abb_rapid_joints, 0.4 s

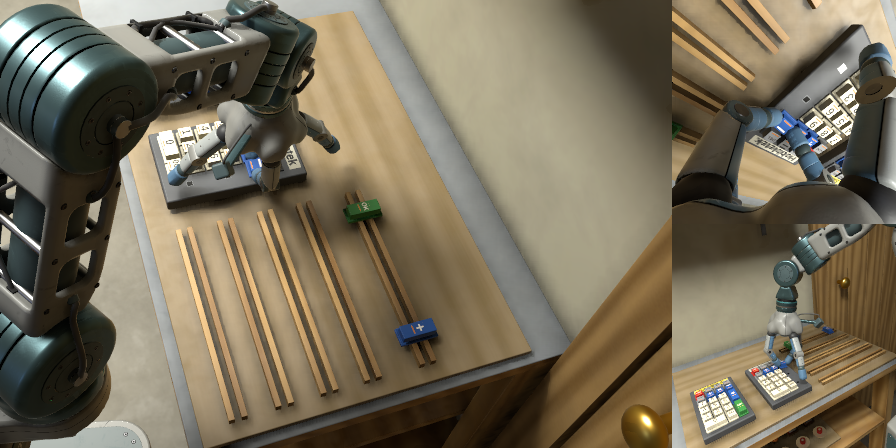R joints -2 -44 14 110 -15 48 -46, 447 325 57, -5 20 -98, -23 95 21, 14, tips 0 -16 157, 108 0 150, 0 17 157, -108 0 150. Torso joints 529. Camera 406 -337 865, 14 56 -82, 99 -10 10
MoveAbsJ [-2.0,-43.6,14.5,110.4,-15.0,47.7,-46.1], vmax, fine, tool0;
g_MoveTo 14.1;
Set_thumb [0.0,-16.5,156.9];
Set_index [108.1,0.0,150.1];
Set_middle [0.0,16.7,157.1];
Set_ring [-108.1,0.0,150.1];
Set_torso [528.8];

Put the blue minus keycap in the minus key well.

MoveAbsJ [-2.1,-43.6,14.4,110.3,-14.9,47.9,-46.1], vmax, fine, tool0;
g_MoveTo 17.2;
Set_thumb [0.0,-18.5,156.9];
Set_index [108.4,0.0,150.0];
Set_middle [0.0,18.8,157.2];
Set_ring [-108.4,0.0,150.0];
